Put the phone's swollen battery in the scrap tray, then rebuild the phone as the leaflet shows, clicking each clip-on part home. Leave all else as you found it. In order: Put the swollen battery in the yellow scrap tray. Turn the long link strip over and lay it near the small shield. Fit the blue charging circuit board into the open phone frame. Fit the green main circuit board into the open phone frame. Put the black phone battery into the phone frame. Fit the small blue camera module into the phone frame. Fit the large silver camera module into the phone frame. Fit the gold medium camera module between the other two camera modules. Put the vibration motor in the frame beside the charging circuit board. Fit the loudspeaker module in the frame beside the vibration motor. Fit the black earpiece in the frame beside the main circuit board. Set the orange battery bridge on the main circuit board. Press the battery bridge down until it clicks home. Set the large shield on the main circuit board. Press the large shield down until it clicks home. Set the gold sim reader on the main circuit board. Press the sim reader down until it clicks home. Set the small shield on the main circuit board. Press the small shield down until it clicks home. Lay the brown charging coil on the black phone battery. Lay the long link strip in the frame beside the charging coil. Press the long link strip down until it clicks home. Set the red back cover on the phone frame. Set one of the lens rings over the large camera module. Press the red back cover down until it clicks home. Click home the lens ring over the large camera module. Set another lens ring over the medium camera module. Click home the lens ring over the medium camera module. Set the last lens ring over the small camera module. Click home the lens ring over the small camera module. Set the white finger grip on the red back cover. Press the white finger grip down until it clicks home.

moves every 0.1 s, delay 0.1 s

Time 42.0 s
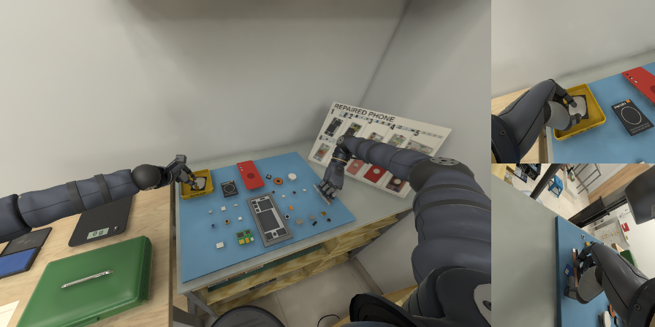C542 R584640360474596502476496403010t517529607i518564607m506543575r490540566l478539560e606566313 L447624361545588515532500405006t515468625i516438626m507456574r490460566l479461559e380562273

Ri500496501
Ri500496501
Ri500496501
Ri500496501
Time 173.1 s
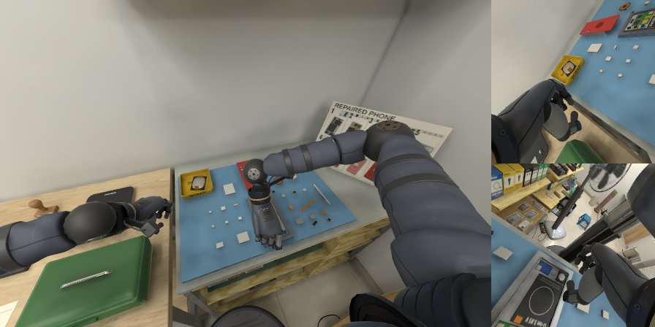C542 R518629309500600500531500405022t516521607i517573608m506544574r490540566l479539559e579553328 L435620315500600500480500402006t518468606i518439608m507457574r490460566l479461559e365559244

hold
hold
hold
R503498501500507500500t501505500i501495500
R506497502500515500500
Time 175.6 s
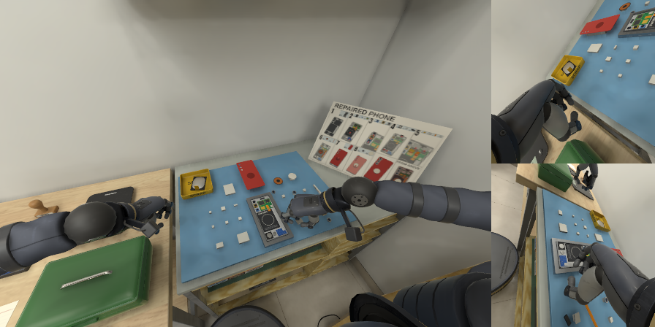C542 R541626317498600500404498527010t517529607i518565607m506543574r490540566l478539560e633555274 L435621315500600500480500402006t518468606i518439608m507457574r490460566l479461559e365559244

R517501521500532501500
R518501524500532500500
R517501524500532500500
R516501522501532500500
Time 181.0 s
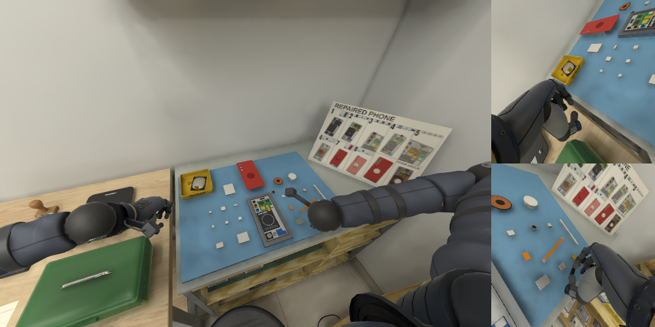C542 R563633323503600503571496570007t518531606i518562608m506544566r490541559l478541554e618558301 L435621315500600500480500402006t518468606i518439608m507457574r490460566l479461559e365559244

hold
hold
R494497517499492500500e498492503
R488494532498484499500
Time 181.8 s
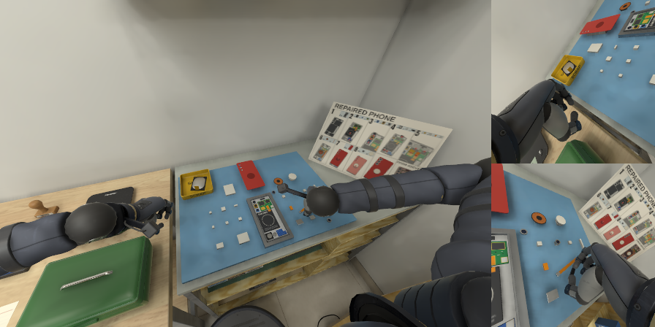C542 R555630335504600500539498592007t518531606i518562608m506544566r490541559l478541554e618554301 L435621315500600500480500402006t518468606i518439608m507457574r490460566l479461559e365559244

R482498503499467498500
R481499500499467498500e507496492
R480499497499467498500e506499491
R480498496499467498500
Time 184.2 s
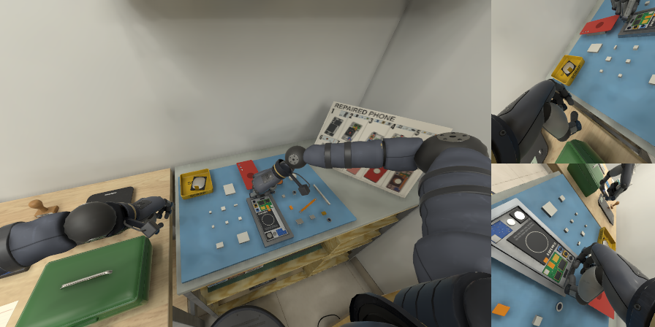C542 R516633350499598522405506471007t518531606i518562608m506544566r490541559l478541554e603552316 L435621315500600500480500402006t518468606i518439608m507457574r490460566l479461559e365559244

R501508500500494498500
R501509500500495499500
R500508500
R501505500
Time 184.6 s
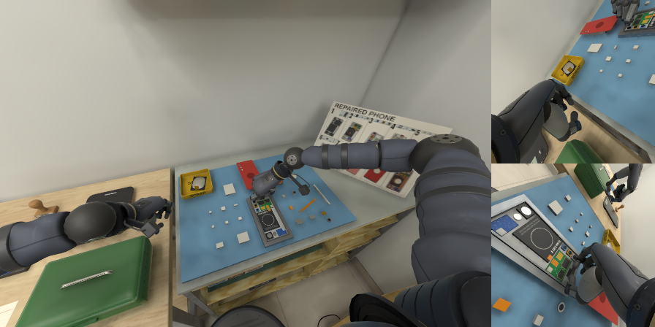C542 R516636350500598522407507465007t518531606i518562608m506544566r490541559l478541554e602554317 L435621315500600500480500402006t518468606i518439608m507457574r490460566l479461559e365559244

R500503500
hold
R498502499
R499502500498500501500
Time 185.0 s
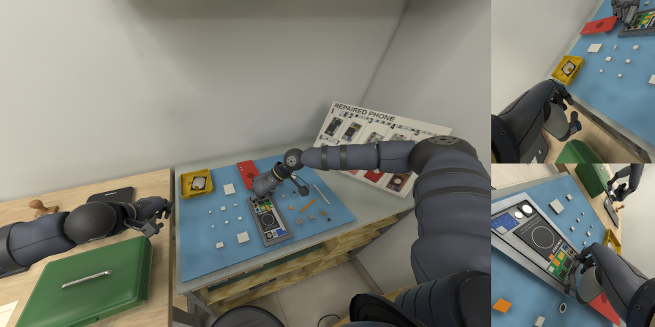C542 R516637350499598522407507465007t518531606i518562608m506544566r490541559l478541554e601555317 L435620315500600500480500402006t518468606i518439608m507457574r490460566l479461559e365559244

R500502500496500502500
R500502499497500501500
Re499497501
R500501498
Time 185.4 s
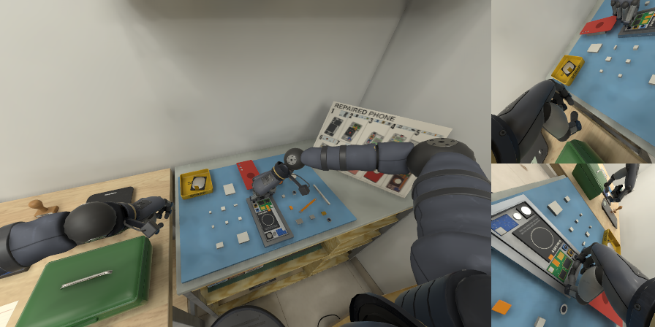C542 R516637350497598518406504465007t518531606i518562608m506544566r490541559l478541554e601556317 L435621315500600500480500402006t518468606i518439608m507457574r490460566l479461559e365559244

Rt500502499
R501501497t500501500i500499500
Rt500499500i500501500
Rt500498500i500502500
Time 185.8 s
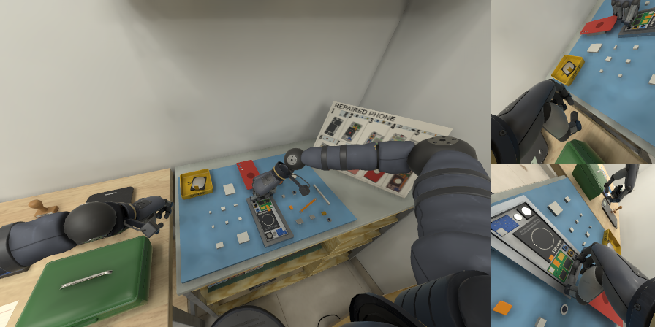C542 R516637349497598518406504465007t518531607i518562608m506544566r490541559l478541554e601555317 L435620315500600500480500402006t518468606i518439608m507457574r490460566l479461559e365559244

R500501499
hold
hold
R500498499i500502501
R500494500
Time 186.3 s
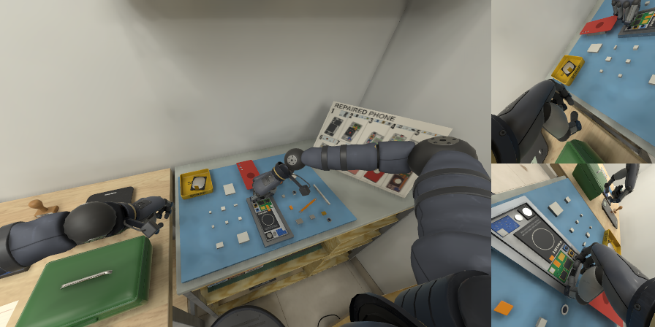C542 R516637349497598518406504465009t518529607i518563607m506544566r490541559l478541554e601555317 L435620315500600500480500402006t518468606i518439608m507457574r490460566l479461559e365559244

R499489502m500500501r500500501l500500501
R498485503m500499504r500499504l500498503
R498485504m500500505r500499505
R498486505m500500505r500499505l500499504
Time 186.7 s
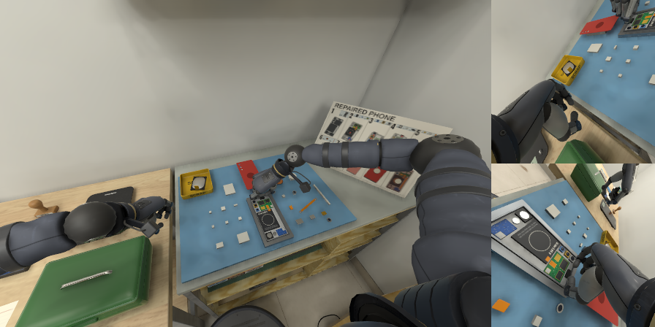C542 R516633350498598518406504465010t518529607i518564608m506544568r490541560l478541555e602554317 L435620315500600500480500402006t518468606i518439608m507457574r490460566l479461559e365559244

R498490505m500500504r500500502l501499502
R499495503r500500502l501500502
hold
Rm500500501l500500501
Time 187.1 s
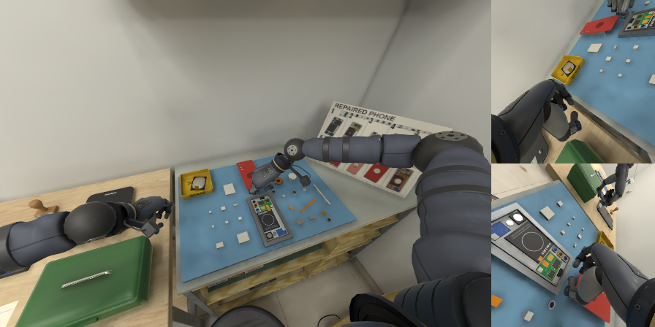C542 R515628351498598518406504465010t518529607i518565608m506544573r490540565l479539558e602552317 L435620315500600500480500402006t518468606i518439608m507457574r490460566l479461559e365559244

hold
hold
R500499500499507501500t500501499i500499499
R501498500497515501500t500504499i500496499m500500498r500500499l500501499e505493496
R502498499497523502500t500501500i500499500m499500500r500500501l500500501
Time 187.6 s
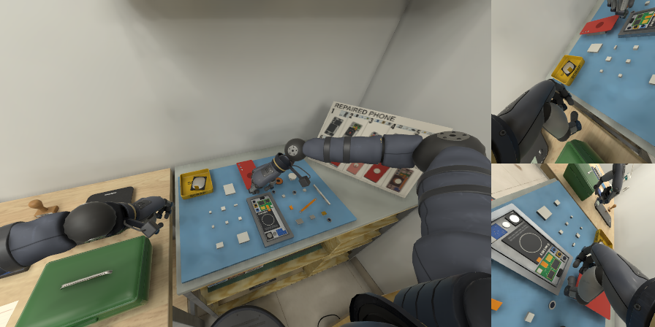C542 R515628352498598518405503469010t518529606i518564608m506544574r490540566l479539559e602552316 L435620315500600500480500402006t518468606i518439608m507457574r490460566l479461559e365559244

R502498499497528503500t500503499i500498499m500500499r500500499l500500499
R503498499497529503500t500501500i500498500m500500501r500500501l500500501
R503499499497529503500t500500499i500498500e508498493
R502500498497529504500t500501500i500497500m500500498r500500498l501500498e513512490
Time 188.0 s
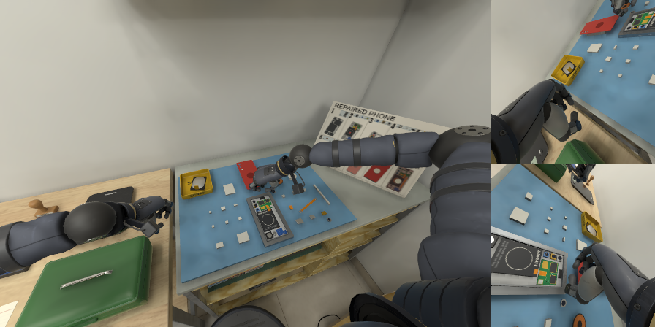C542 R517627351501599513401499511005t518533606i518561607m506543573r490540566l478539559e605547314 L435620315500600500480500402006t518468606i518439608m507457574r490460566l479461559e365559244

R503501498497529504500t500499500i500500501m500500501r499500500l501500500e513520489 Le500500500
R504500499498530504500t500499501
R504500500499532504500t500500501i500501500
R503501500500532505500t500501501r500500501l500500501
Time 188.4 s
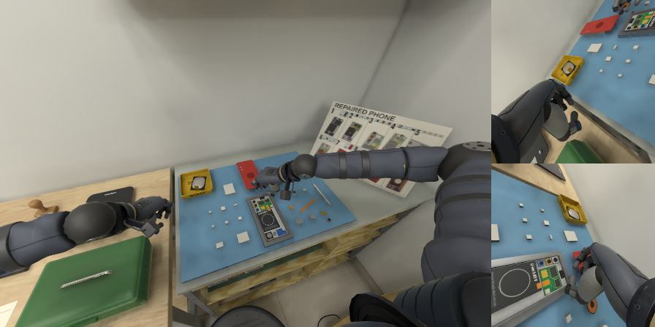C542 R518628350499600509415495553005t518532606i518561608m506543574r490540566l479539559e610553310 L435620315500600500480500402006t518468606i518439608m507457574r490460566l479461559e365559244

R502502500501531505500
R502502500501530505500
R501502499501527504500
R500502499501522503500i500499500
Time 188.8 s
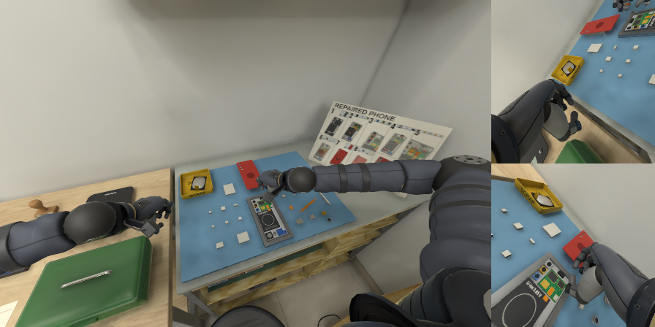C542 R519628350496599510447489584004t518533607i518561608m506543574r490540566l479539560e611561309 L435620315500600500480500402006t518468606i518439608m507457574r490460566l479461559e365559244

R500502500501517502500
R500501500501511501500
R500501499501506501500
hold
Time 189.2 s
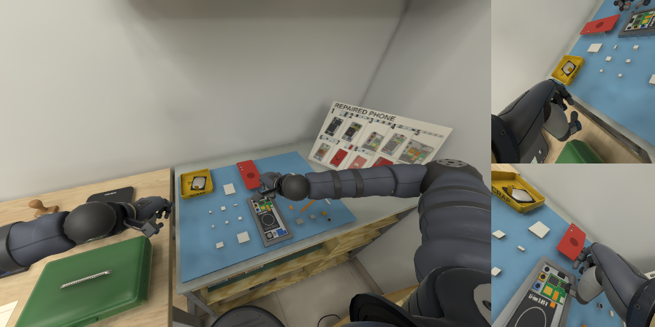C542 R519629350496599513468487594004t518533607i518561608m506543574r490540566l479539560e608565311 L435620315500600500480500402006t518468606i518439608m507457574r490460566l479461559e365559244

hold
R500499501499493499500t500498500i500502500
R499498501499485499500t500495500i499505500e508488495
R499498501498478499500i499505500
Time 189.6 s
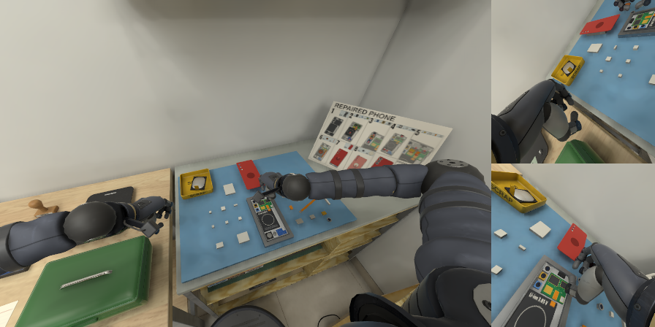C542 R519629350496599512462488592005t518532607i518561608m506543574r490540566l479539560e608565310 L435620315500600500480500402006t518468606i518439608m507457574r490460566l479461559e365559244

R499499500497472499500
R499499501497470499500
R498499502498470499500
R497499502498471499500
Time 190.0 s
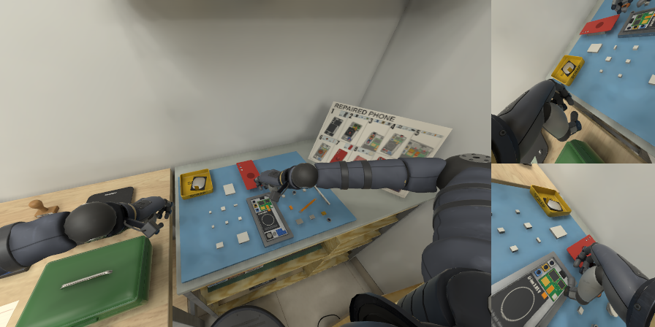C542 R518629350494600506429492570011t518528607i517566608m506543574r490540566l479539560e612559308 L435621315500600500480500402006t518468606i518439608m507457574r490460566l479461559e365559244

R497499502498473499500e491477509 Le500500500
R498499502499475498500
R498499502500476498500
R498501501499475498500
